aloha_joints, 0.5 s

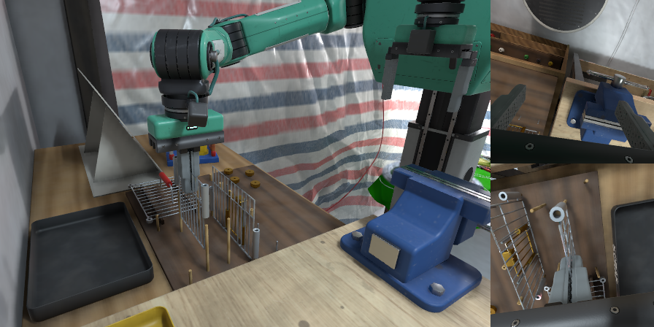R joints 73 16 -78 68 -108 90 -34, 699 -68 144, 0 0 -100, 100 -10 0, 2. L joints 86 34 -81 142 -87 97 -72, 323 101 282, 0 0 -100, 0 100 0, 110. Torso joints 750. Base. Camera 911 373 387, -55 -74 -39, -81 59 2
[1.497, 0.591, -1.415, 2.477, -1.521, 1.691, -1.257, 1.00, 1.270, 0.282, -1.356, 1.195, -1.888, 1.574, -0.592, 0.01, 0.750, 0.000, 0.000, 0.000]

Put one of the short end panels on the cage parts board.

[1.497, 0.591, -1.415, 2.477, -1.521, 1.691, -1.257, 1.00, 1.256, 0.281, -1.364, 1.188, -1.896, 1.557, -0.595, 0.00, 0.750, 0.000, 0.000, 0.000]
